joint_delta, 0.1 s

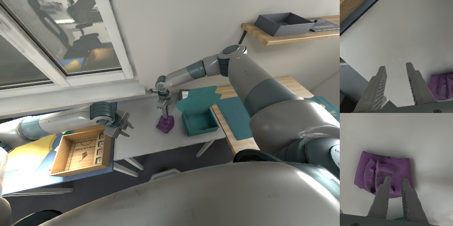R joints 82 23 -115 91 -89 65 15, 556 -105 62, -16 0 -99, 79 -60 -13, 21. L joints 65 42 -89 131 58 -85 143, 454 137 140, 14 -10 -98, 79 -58 17, 40. Torso joints 794. Base. Head -15 56. Camera 125 -19 747, 54 -15 -83, -26 -97 0

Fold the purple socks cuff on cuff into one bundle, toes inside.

R468498509441531494432495 L500500500501500500501500 B500500500
